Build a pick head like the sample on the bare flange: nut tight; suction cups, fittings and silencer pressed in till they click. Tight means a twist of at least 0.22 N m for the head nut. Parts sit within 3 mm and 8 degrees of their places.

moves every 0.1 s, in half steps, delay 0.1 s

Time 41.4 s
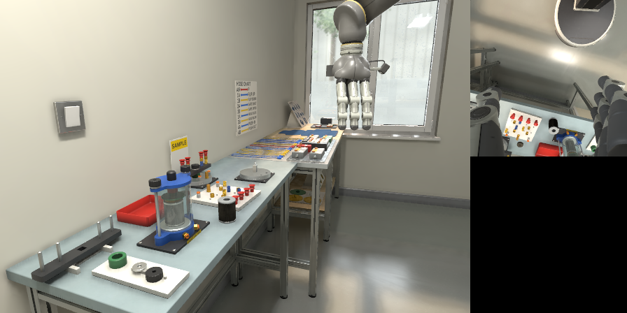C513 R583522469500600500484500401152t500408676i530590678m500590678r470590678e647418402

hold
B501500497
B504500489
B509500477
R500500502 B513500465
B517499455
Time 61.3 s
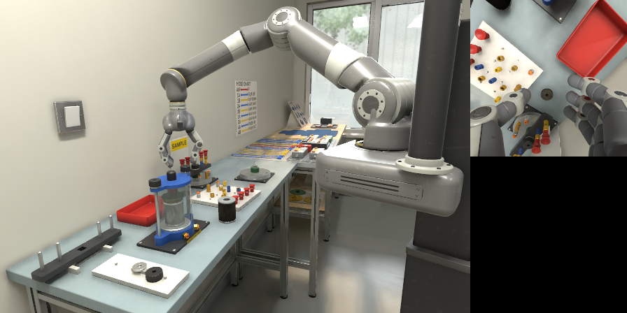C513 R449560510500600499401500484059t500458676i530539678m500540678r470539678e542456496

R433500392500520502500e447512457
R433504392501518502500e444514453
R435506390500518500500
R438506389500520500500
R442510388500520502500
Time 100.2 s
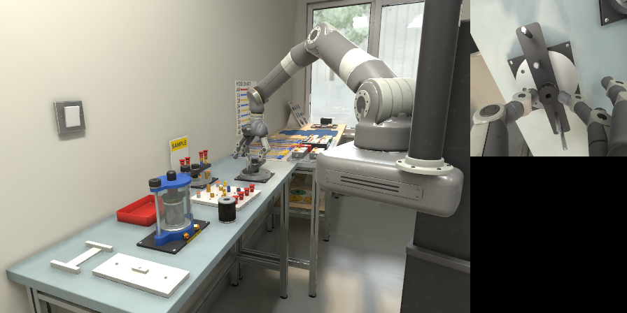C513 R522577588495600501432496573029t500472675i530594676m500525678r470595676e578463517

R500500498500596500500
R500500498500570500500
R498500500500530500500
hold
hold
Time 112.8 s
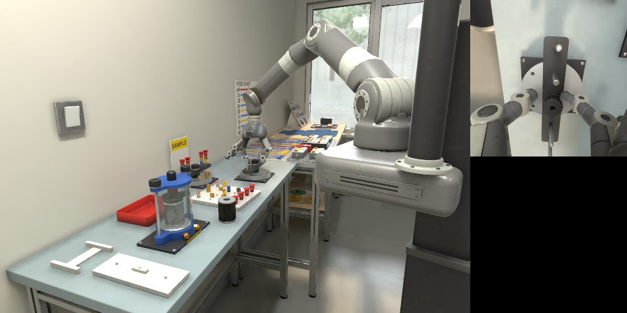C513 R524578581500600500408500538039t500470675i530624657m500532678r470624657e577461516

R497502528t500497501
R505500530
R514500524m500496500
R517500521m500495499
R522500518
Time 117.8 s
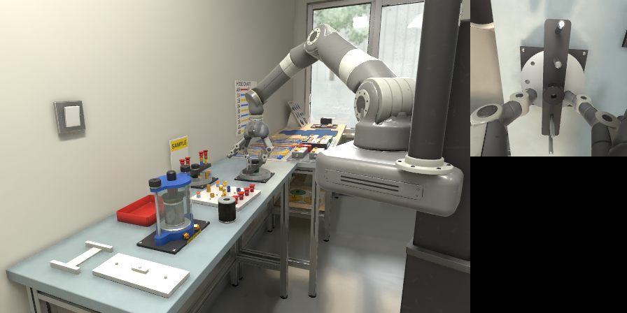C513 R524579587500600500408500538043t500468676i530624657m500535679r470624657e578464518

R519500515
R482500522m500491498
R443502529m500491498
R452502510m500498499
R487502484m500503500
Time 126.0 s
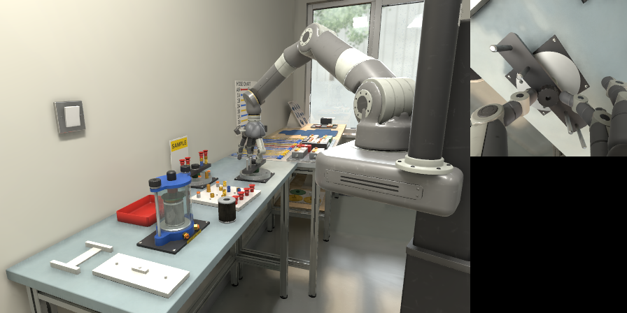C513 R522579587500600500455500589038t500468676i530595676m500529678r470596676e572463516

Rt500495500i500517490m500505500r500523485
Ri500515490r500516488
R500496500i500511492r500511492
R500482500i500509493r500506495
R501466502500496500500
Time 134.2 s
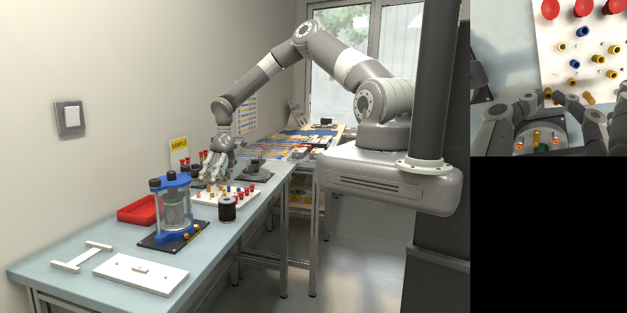C513 R489585545498600498442497418010t500482676i530617664m500515678r470614666e566461513

R560424548500536500500i500497502r500497502e549462486
R567434554498542500500i500495503r500497502e545466487
R567446554498542500500e538474489
R558464548500536500500
R546482539500528498500
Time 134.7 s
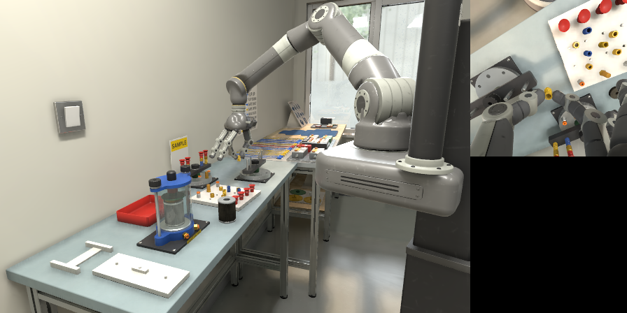C513 R505565558497600499417497444010t500482676i530612667m500515678r470611668e579450508

R529498524500518498500
R514510512500508500500
R507510506500504500500
hold
hold
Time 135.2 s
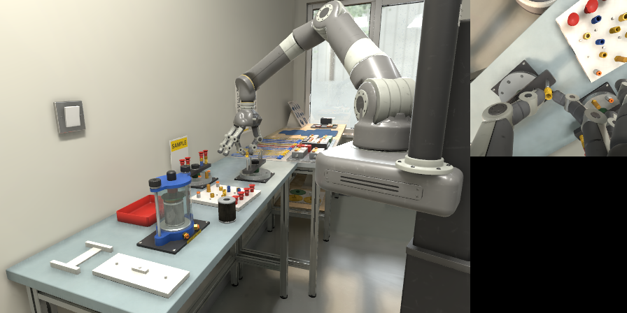C513 R512564564497600499410497457010t500482676i530611667m500515678r470611668e582450508

R499500498
R500502500
R500510500
R500518500
R498526500
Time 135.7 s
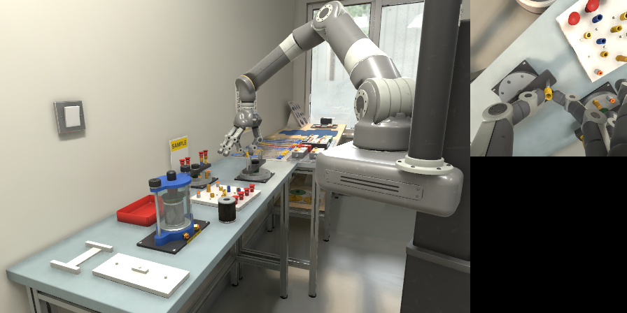C513 R512565564497600499410497458010t500482676i530611667m500515678r470611668e581450509

R498532500
R500540500
R500544498
R500538498
R500526500
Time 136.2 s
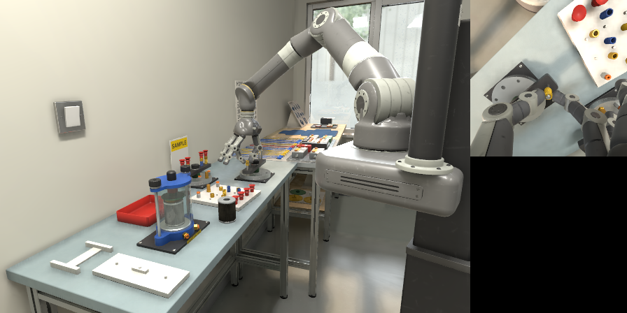C513 R512574564497600499410497457010t500482676i530611667m500515678r470611668e580454512

R500512500500500502500
hold
hold
hold
Rt500502499m500497499
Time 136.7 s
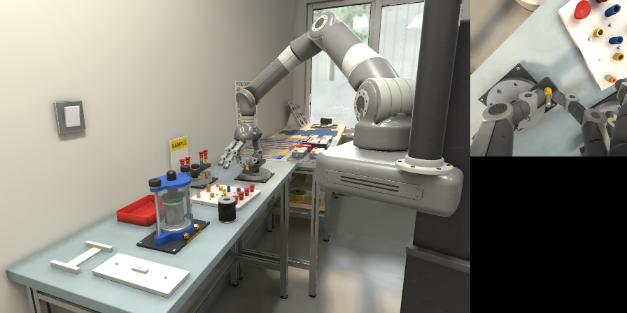C513 R512578564497600499410496457010t500482676i530611667m500515678r470611668e580456513

Rt500501500m500500501
Rt500498500m500502500
Rt500497500m500503500
Rt500496500m500504499
Rt500495500i500504498m500505500r500504497
Ri500508494m500504500r500509494
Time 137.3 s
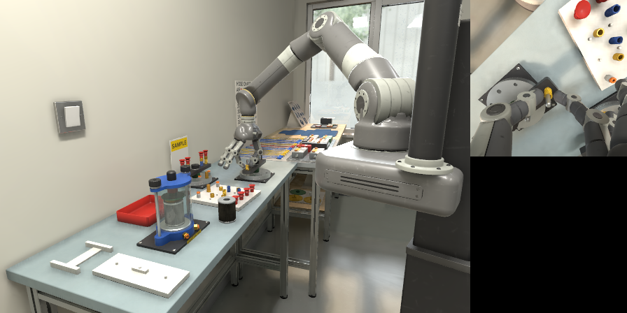C513 R512578564497600499410496457017t500479676i530611667m500519678r470611668e580456513

Ri500510493r500511492
Ri500508493r500509493
Ri500506495
R500488500r500503497
R500468500
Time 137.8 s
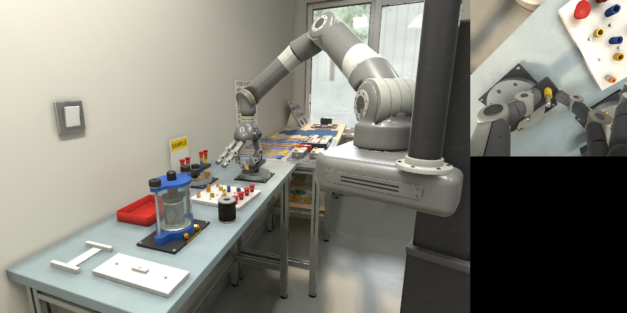C513 R512578564497600499410496457023t500476676i530621661m500522678r470623659e580456513

R500450498i500505496r500502498
R499444496500498500500r500504496e510476484
R496456476500492498500i500502498e509476482
R489472448500482498500
R482492417500472500500
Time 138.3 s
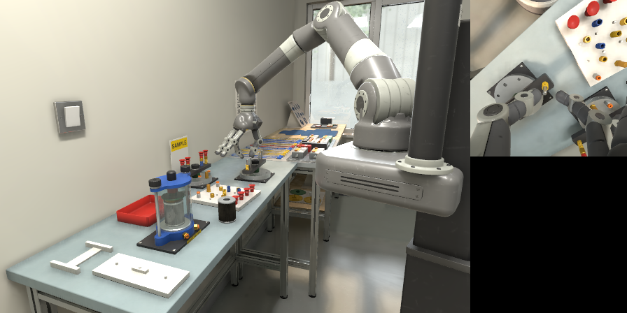C513 R512566561497600499412497453024t500475676i530624657m500522678r470622660e582450509

R476510393498464500500r500503497
R476528384498462500500
R474540384500462500500
R477544395500464500500
R481546413500470500500
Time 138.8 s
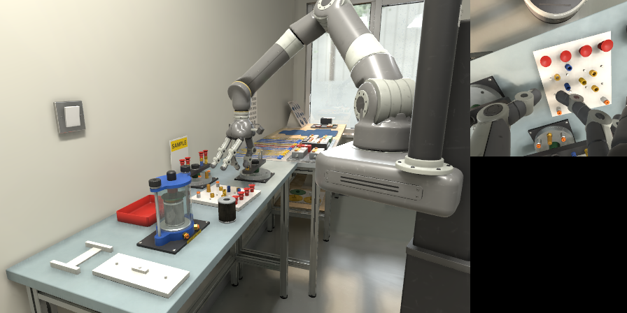C513 R506571534498600498430497429024t500475676i530624657m500522678r470621660e580443502

R489544439500480500500r500503497
R494536466498490500500
R498522485498496500500e497514514
Rr500503497
R500500500
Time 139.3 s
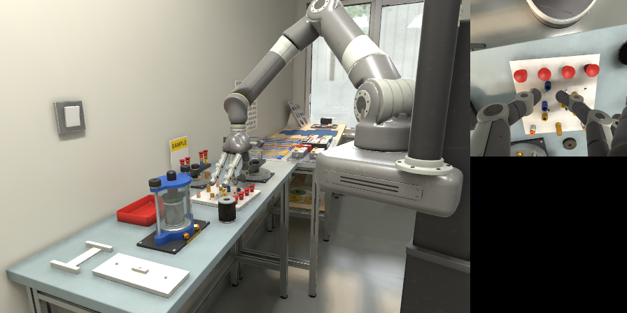C513 R503581519499600498443498418024t500475676i530624657m500522678r470620661e575445503

Rr500503497
Rr500503497
R500506500r500503497
R500518500r500507494
R500528500
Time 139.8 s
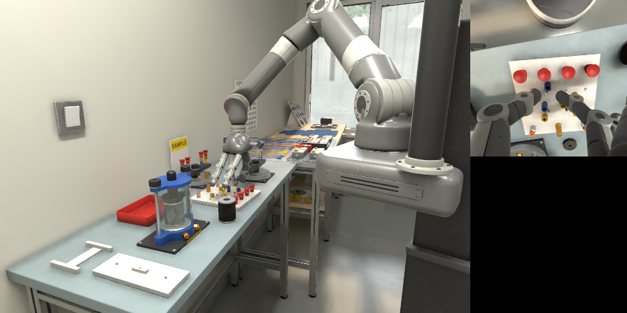C513 R503582519499600498443498418024t500475676i530624657m500522678r470617663e575446504

R500534500r500508493
R500530500r500503497
R500522500
R500514500
hold
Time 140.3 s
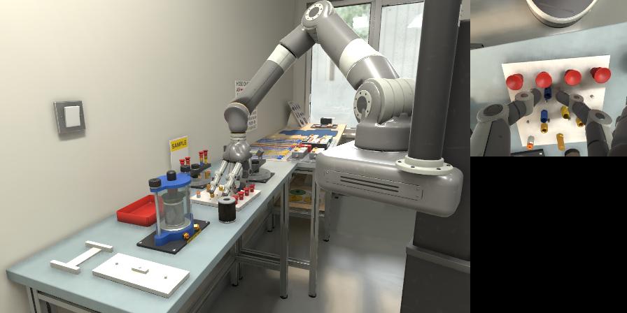C513 R503590519499600498443498418024t500475676i530624657m500522678r470625657e572450506

hold
hold
Rt500506500m500494500
hold
Rt500506500m500494500
Rt500506500m500494500
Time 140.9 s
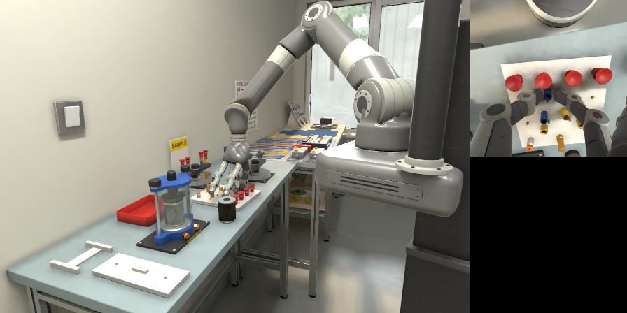C513 R503590519499600498443498418015t500480676i530624657m500518678r470625657e571450507

Rt500506500m500494500
Rt500502499m500497499
Rt500503498i500496503m500494497r500495504
Ri500493505r500493506
R500490500i500492506r500493506
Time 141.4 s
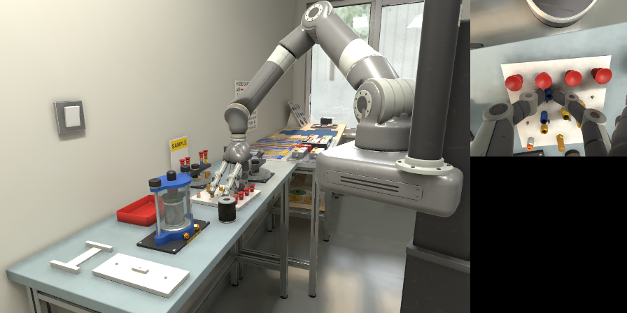C513 R503590519499600498443498418010t500482676i530623658m500515679r470624657e571450507

R502472500i500494505m500496498r500493506
R505452514500502500500r500493505
R508434535500506500500i500495504r500495503
R513426561500512500500
R523430586500518500500m500495498r500498501
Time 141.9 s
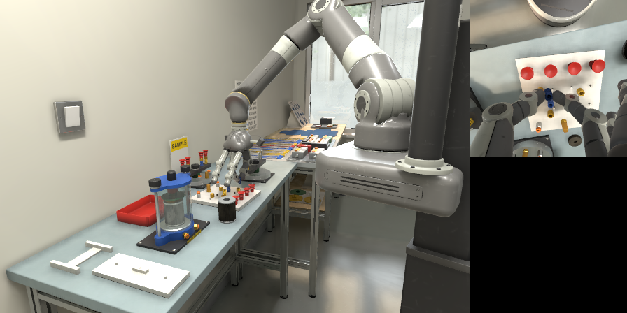C513 R504578524499600498440498420010t500482676i530613666m500515678r470612667e576445503

R527440604500524500500
R529452613498526500500e527512517
R528462617498526500500e519522523
R529470619500526500500e508528525
R526480608502524500500e501532527
